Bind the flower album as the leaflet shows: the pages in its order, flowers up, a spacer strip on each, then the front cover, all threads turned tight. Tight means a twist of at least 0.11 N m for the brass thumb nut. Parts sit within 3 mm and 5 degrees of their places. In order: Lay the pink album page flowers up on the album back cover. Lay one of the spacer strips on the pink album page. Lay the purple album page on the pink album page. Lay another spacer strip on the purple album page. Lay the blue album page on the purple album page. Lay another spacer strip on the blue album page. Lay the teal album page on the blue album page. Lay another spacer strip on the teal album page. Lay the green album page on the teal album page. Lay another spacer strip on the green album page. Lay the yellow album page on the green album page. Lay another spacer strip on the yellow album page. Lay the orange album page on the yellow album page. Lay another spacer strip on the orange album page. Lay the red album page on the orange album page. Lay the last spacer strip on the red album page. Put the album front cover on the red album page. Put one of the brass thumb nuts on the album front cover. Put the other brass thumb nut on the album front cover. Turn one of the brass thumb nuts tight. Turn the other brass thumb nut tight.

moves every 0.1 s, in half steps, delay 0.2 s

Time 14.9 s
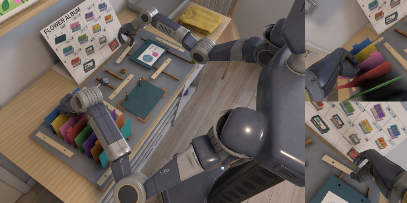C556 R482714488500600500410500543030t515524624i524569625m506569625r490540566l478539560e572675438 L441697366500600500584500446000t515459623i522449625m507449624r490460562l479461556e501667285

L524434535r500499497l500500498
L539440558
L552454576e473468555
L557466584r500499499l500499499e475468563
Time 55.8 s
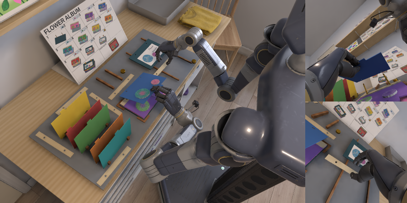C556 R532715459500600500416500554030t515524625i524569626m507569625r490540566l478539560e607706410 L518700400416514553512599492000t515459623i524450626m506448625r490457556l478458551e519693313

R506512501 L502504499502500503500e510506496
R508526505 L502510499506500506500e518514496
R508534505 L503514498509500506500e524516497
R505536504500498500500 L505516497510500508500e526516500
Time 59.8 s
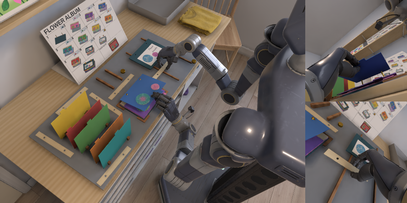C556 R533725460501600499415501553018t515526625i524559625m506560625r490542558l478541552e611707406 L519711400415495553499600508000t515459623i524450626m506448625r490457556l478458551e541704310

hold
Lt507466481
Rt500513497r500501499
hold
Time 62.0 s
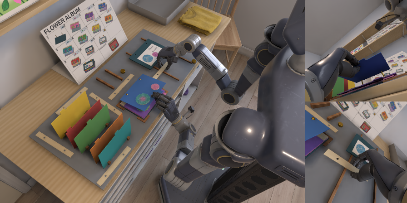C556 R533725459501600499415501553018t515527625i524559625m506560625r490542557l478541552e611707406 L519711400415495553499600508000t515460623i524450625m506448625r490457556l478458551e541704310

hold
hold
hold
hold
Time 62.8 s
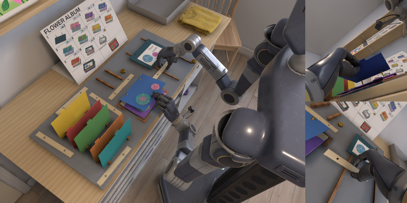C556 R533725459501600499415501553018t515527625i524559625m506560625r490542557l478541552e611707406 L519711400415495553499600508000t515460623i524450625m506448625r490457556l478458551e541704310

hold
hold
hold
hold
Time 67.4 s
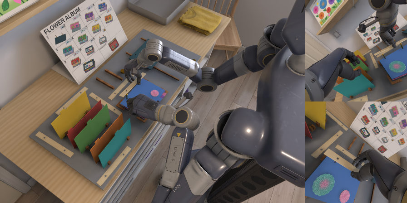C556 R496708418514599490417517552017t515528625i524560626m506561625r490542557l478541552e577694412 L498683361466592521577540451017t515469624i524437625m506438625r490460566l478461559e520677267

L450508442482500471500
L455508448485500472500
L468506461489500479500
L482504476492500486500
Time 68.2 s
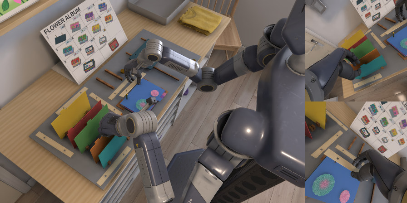C556 R496708418514599490417517552017t515528625i524560626m506561625r490542557l478541552e578693412 L482685340500600500584500446017t515469624i524437625m506438625r490460566l478461559e521662254

hold
L503500501
R504500502 L504500502
L506500501
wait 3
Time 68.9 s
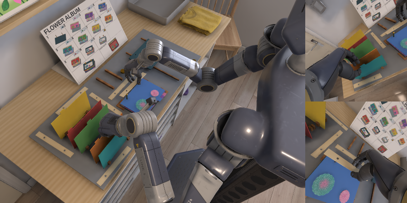C556 R496709418514599490417517552017t515528625i524560626m506561625r490542557l478541552e578694412 L482686340500600500584501446017t515469624i524437625m506438625r490460566l478461559e521663254

R503502501503500498500 L499512503
R503504501508500497500 L498526504
R500506500510500496500 L499534503
R502508499510500496500 L501536502e512514500
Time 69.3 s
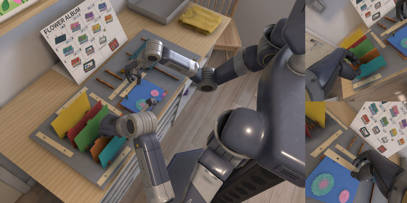C556 R496709419515599492417517553017t515528625i524560626m506561625r490542557l478541552e578693412 L481688340500600500585500447017t515469624i524437625m506438625r490460566l478461559e522663254

R502508499508502497500 L501532502
R503508501508502497500 L503524501
R503504501 L504514502
R503504501 Lt500497500i500504500m500503500
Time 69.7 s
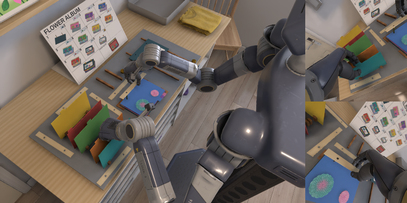C556 R496711419518598499418515555017t515528625i524560626m506561625r490542557l478541552e577694412 L481695341500600500584500446017t515469624i524437625m506438625r490460566l478461559e525667254

R503504501 Lt500496500i500505500m500504500
R503504501t503511497m500495498 Li500505500m500504501
R504502500 Lt500497500i500505500m500504500
Lt500497500i500505500m500504500
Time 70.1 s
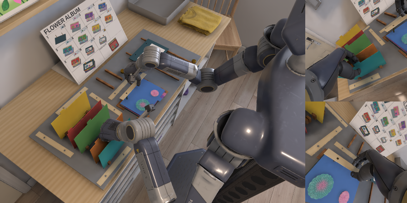C556 R496712419518598500418515555017t515528625i524560626m506561625r490542557l478541552e577694412 L481697341500600500585501447010t515466624i524441625m506441625r490460566l478461559e526668254

R504500500 Lt500497500i500506500m500505500
R504502500 Lt500496500m500504500
Lt500496500m500504500
R503502501 Lt500494498i499504498m500503498
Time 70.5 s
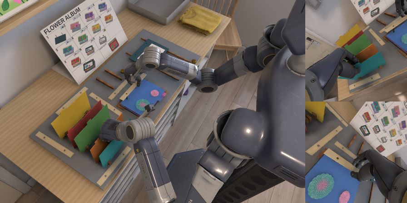C556 R496713419518598500418515555017t515528625i524560626m507561625r490542557l478541552e578694412 L481697341500600500585500447001t515463624i524447626m506447625r490460566l478461559e526668254

R501504502 Lt502480491i497511495m499509494r500500498l501499498
R501504502 Lt504467482i495518491m499515490r500500497
Lt505464480i494519491m499516490r500500497l501499497
Li495520490m499516490r500500497
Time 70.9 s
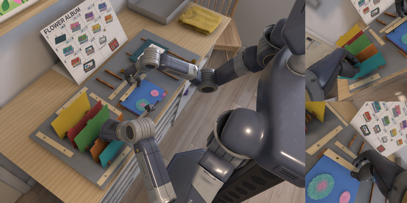C556 R496714419518598500418515555017t515528625i524560626m507561625r490542557l478541552e578694412 L481697341500600500585500447000t515461624i524449625m505449624r490460565l479461558e526668254

Li495520490r500500497l500500498
Lr500500497l500500498
Lr500500497l500500498
hold
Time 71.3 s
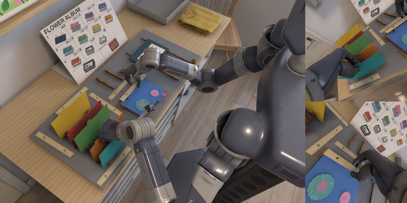C556 R496714419518598500418515555017t515528625i524560626m507561625r490542557l478541552e578694412 L481697341500600500585501447000t515460623i523449625m507449624r490460561l479460555e526668254

R503500501 Lr500499497l500499498
R503508501502500503500
R506514501503500508500
R506518501505500511500 Lr500499499l500499498
R503520501506500513500
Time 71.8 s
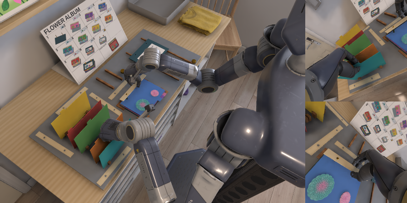C556 R496715419517599501417514555017t515528625i524560626m507561625r490542557l478541552e579695411 L481697341500600500585501447000t515460623i523449625m507449624r490459558l478459553e526668254

R504520500505500511500
R504520500504500510500t501509498i499496499m500497499 Lr499499499
R504514502t500502500i500499500m500499500
Rt499496501i501503501m500501501
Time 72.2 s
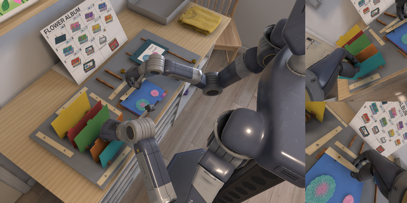C556 R496718419509600504417505555016t516528625i524559625m507559625r490542557l478541552e585698410 L481696341499600500585501447000t515460623i523449625m507449624r490458557l478458551e526668254

R503498501t499494501i501506501m500503501
Rt499494500i500506500m500505500
Rt500494500i500509500m500509500r500498502l500499502
Rt500498499r500499504
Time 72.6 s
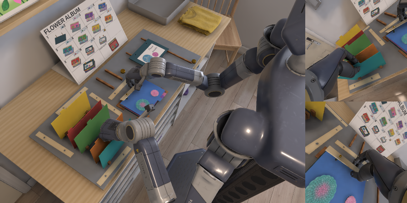C556 R496720419506600505417502555018t516528625i524560626m507560625r490542557l478541552e587700410 L481697341500600500585501447000t515460623i523449625m507449624r490457556l478458551e526668254

Rl501498503
Rr500500502l501498503
Rr500500502l501499503
Rr500500502l500499502 L503496501
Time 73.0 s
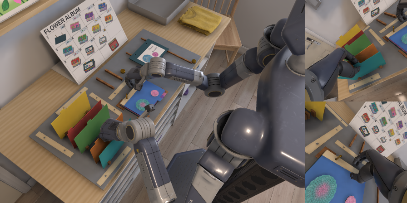C556 R496720419506600505417503555030t515523624i524569626m507569625r490541561l478540555e587700410 L481697341500600500585501447000t515460623i523449625m507449624r490457556l478458551e526668254

Rr500500502l500500502 L502484499
Rr500500502 L504468502
Rr500500502l500500501 L510448513
R503496501t500501500r500500502l500500501 L520436528
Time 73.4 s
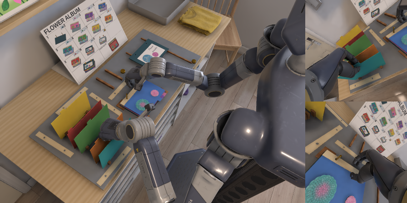C556 R496720419506600505417503555030t515524624i524569626m507569625r490541563l479539558e587700410 L481694341500600500585501447000t515460623i523449625m507449624r490457556l478458551e525668254

R503484501 L535442552e428458543
R503466501 L547456572499500498500e416460566
R505440504 L553466580e416466588
R509422511 L556472583e423468603
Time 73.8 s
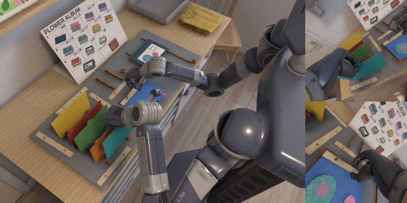C556 R496718419506600505417502555029t516525624i524569626m507569625r490541566l478539559e586699410 L486682349500600500585501447000t515460623i523449625m507449624r490457556l478458551e514661260

R528426534498498501500 L556478583e434472610
R547438560 L557484584501500502500e447472618
R560456578498500504500 L560492585503500505500e460478617
R565472582498500504500 L560496581506500510500e471470608
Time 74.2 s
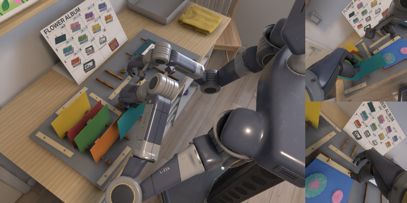C556 R500703424506600505416502554029t516525624i524569626m507569625r490541566l478539559e582697412 L498677368500600500585500447000t515460623i523449625m507449624r490457556l478458551e497654281

R568488582497500502500 L549500556512500519500t506465480i495519490r500499500e482460577
R566496584497498502500 L535502530517500527500e490468549
R566502584498498504500 L527504514519500531500
R565504582 L523506507521500529500i495517491
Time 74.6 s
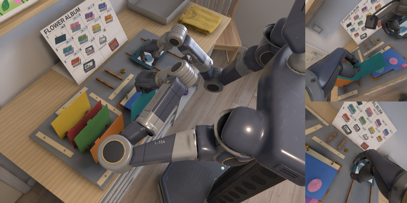C556 R514698442503600502416501554029t516525624i524569626m507569625r490541566l478539559e589699417 L508676383489599507584513447000t515460623i524450625m507449624r490457556l478458551e490647304

R560508578498500501500 L521510508520500528500
R555512569497500502500 L520512509518500529500
R542510552 L520514509519500531500i495519490
R528506534 L520516509519500531500
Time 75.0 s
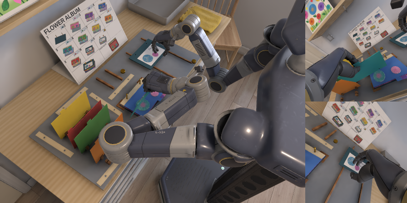C556 R527699460501600500415501553029t516525624i524569626m507569625r490541566l478539559e596701419 L512678386467592521578539451000t516459623i523449625m507449624r490457556l478458551e489646312

R514504515 L516520511518500529500e521566527
L516522511520500528500i494517491e538624486
R501498497 L514524508521500529500e540606482
R501498497501500502500 L513524509519500531500e532568494
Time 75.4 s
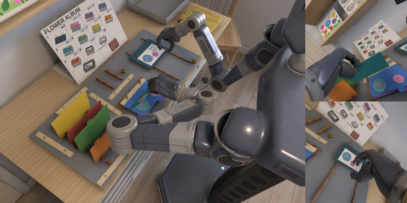C556 R532701467500600500415501553029t516525624i524569626m507569625r490541566l478539559e599702420 L515682389448578533567562459000t516460623i525450625m507449624r490457556l478458551e492653322

R502498499 L511526514519500531500e531552500
L512530516519500531500e527544502
L511532517521500529500e526538505
L508532516521500529500e528536504
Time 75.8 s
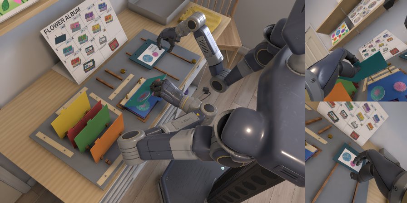C556 R532701467500600500415500553029t516525624i524569626m507569625r490541566l478539559e599702419 L517687392432559543550581469000t516459623i524449625m507449624r490457556l478458551e500671320

L505534516519500531500e529536501
L503536517519500531500e532540499
L502534518520500528500e535540495
L501530516517502523500e535536495
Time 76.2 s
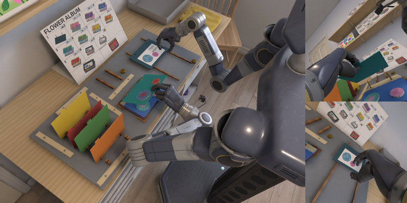C556 R532701467500600500415500553029t516525624i524569626m507569625r490541566l478539559e599702419 L518694396420534550529594483000t516459623i524449625m507449624r490457556l478458551e506680321

L503524512512502519500e529528494
L503516508507500512500e521520496
L501506502504500507500e511510498
hold
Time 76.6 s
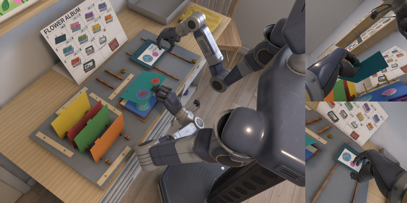C556 R532701467500600500415500553029t516525624i524569626m507569625r490541566l478539559e599702419 L518700400417515553513599493000t516459623i524449625m507449624r490457556l478458551e514688320

hold
hold
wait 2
R501498497 L498498497
R500498496
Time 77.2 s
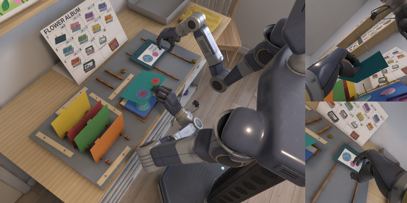C556 R532701467500600500415500553029t516525624i524569626m507569625r490541566l478539559e599702419 L518700400416513553511599494000t516459623i524449625m507449624r490457556l478458551e515689320

hold
hold
hold
L502510499503500505500
L503520498504500510500e520516494
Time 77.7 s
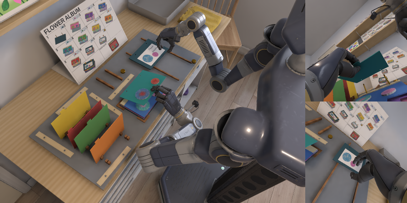C556 R532701466500600500415500553029t516525624i524569626m507569625r490541566l478539559e599702419 L518700400416513553511599494000t516459623i524449625m507449624r490457556l478458551e515689319

L505526497505500511500e529524486
L505528497505500511500e532526487
L503526498506500510500e531524493
L503522498506500510500e527518497
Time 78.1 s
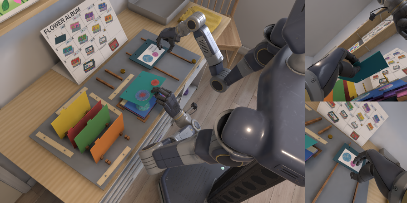C556 R532701466500600500415500553029t516525624i524569626m507569625r490541566l478539559e599702419 L518703400416506553505600497000t516459623i524449625m507449624r490457556l478458551e519692318

L503516498e520512494
L502508499e515510490
L502504499e510508489
L501504497e510508489
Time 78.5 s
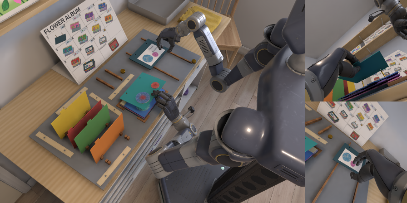C556 R532701467500600500415500553029t516525624i524569626m507569625r490541566l478539559e599702419 L519708400416499554499600500000t516459623i524449625m507449624r490457556l478458551e525696317

Le510506489
L499500498
Le509506487
L502500496
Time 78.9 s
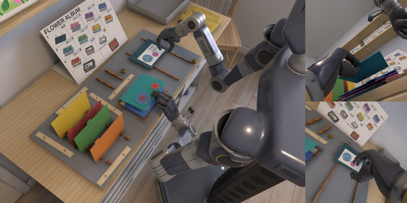C556 R532701466500600500415500553029t516525624i524569626m507569625r490541566l478539559e599702419 L519709400416499554499600500000t516459623i524449625m507449624r490457556l478458551e527698315

Le511506488
L505500497
L504500500e514506492
Lt505466481m497517490e515508490
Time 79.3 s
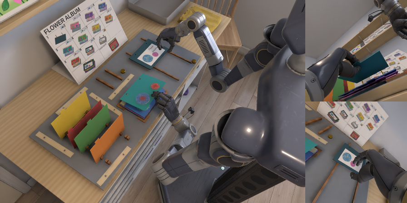C556 R532701466500600500415500553029t516525624i524569626m507569625r490541566l478539559e599702419 L519709400416499554499600500000t516459623i524449625m507449624r490457556l478458551e529699312

L503500501
L501500502e512506493
L500500500e514506489
L498500497e511504491
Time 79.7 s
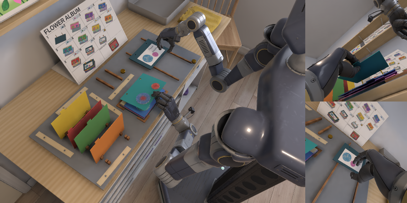C556 R532701466500600500415500553029t516525624i524569626m507569625r490541566l478539559e599702419 L519710400415499553499600500000t516459623i524449625m507449625r490457556l478458551e532701311

L501502497e506502494
L502504496e503502498
hold
hold
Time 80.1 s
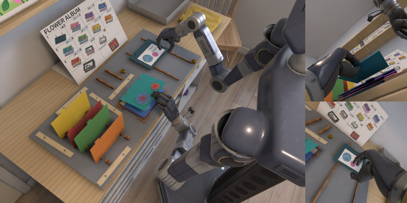C556 R532701466500600500415500553029t516525624i524569626m507569625r490541566l478539559e599702419 L519710400416499554499600500000t516459623i524449625m507449625r490457556l478458551e534702309

hold
R491500489 L501504497t502482492i497509496m499509495
R475502478 L501508497t501500500i500501500m500501500
R456506464 L502512499t500501500i500499500m500499500
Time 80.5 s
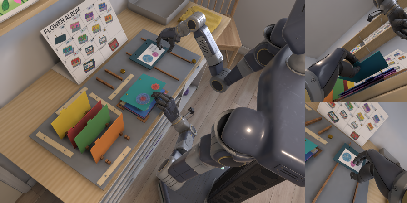C556 R532701466500600500415500553029t516525624i524569626m507569625r490541566l478539559e599702419 L519711400416499554499600500000t516459623i524449625m507449625r490457556l478458551e535702309

R440508450 L502514499t500502500i500498500m500497500
R430508440 L501512497498500497500t500502499i500496499m500496499
R423508437500500500500 L499508498495500492500t499507500i500491500m500491500r500501502l500501501
R420510437 L500506500494500490500t499508500m499492500r500502505l501503503
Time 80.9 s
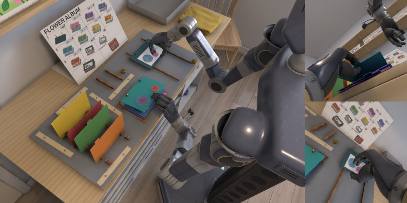C556 R521702458500600500415500553029t516525624i524569626m507569625r490541566l478539559e596701418 L519714400416499554499600500001t516463624i524446626m507446625r490457556l478458551e536702310

R420510437e465484501 L500506500493500488500t499505501r500501504l500501504
R422510436e461482501 L498506501493500488500t500502501r500503504l500501503
R422510436 L502506499495500492500r500502504l501501505
R421510434 L514504492497500495500m500500501
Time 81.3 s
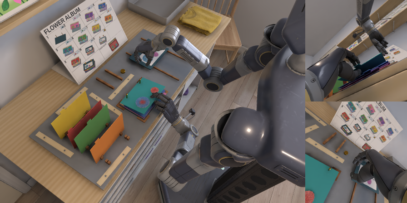C556 R503705444501600500415500553029t516525624i524569626m507569625r490541566l478539559e589698418 L519716400416509553508600495017t515470624i524438626m506438625r490458560l478460554e536702308

R423510437 L528500480r500500502l501500504
R432516444 L543496471r500500502
R445524454 L547492466499500498500
R469530472 L531474467494500490500r500499501
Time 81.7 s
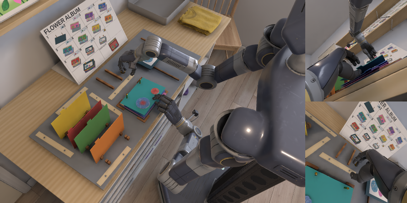C556 R485708430501600500415501553029t516525624i524569626m507569625r490541566l478539559e578693416 L523717397416513553511599493018t515470624i524438626m506438626r490461564l479461559e536702306

R489530490 L508454467487498480500
R499520498 L493442467483498473500t500498500
R502506499 L487436468481500469500
L484434467480500468500t500499500
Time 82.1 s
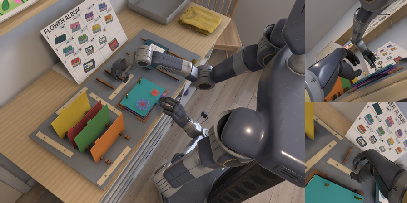C556 R479714425501600500415500553029t516525624i524569626m507569625r490541566l478539559e574691413 L527710390418526551522596486018t515470624i524438626m506438626r490460566l479461560e530700303

L484434467481500469500e468470464
L483434468481500469500
L481432469481500469500
L468430471481498469500
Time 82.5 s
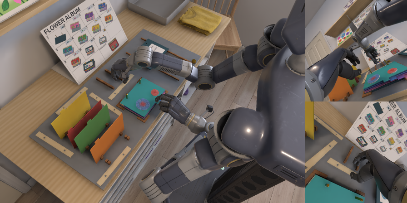C556 R479715425500600500415500553029t516525624i524569626m507569625r490541566l478539559e575691413 L524697382428553545545585472016t515469624i524438626m506438626r490460566l479461560e519692296

L454430472481498469500
L446440475484500475500
L444450478486500478500e525506468
L439458482486500478500e533518484
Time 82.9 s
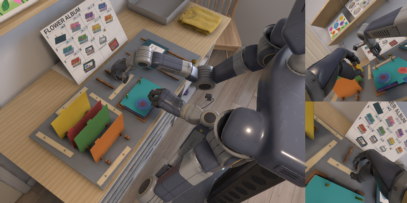C556 R479715425500600500415500553029t516525624i524569626m507569625r490541566l478539559e575691413 L516683376444575535563566460016t515469624i524438626m506438626r490460566l479461560e517688288

L431472480486500478500e505500492
L425482478483500477500e477480493
L417488476483500473500e465470493
L410494473481500469500e460460489
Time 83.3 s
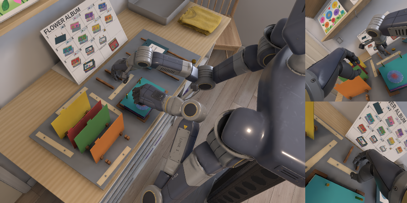C556 R479715425500600500415500553029t516525624i524569626m507569625r490541566l478539559e575691413 L501676370458587526573550454016t515469624i524438626m506438626r490460566l479461560e521689283

L408498473481500469500e459454488
L408500473483500468500
L413504474484500470500
L421508479484500475500
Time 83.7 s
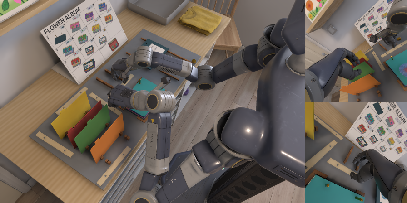C556 R479715425500600500415500553029t516525624i524569626m507569625r490541566l478539559e575691413 L481676364479597512582524448016t515469624i524438626m506438626r490460566l479461560e512680281

L440508483487500480500
L459506488492498486500
L481502493494498494500
L496500498
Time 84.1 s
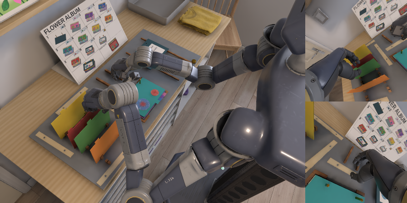C556 R479715425500600500415500553029t516525624i524569626m507569625r490541566l478539559e575691413 L466678359498600502584502446016t515469624i524438626m506438626r490460566l479461560e506672281

hold
hold
hold
hold
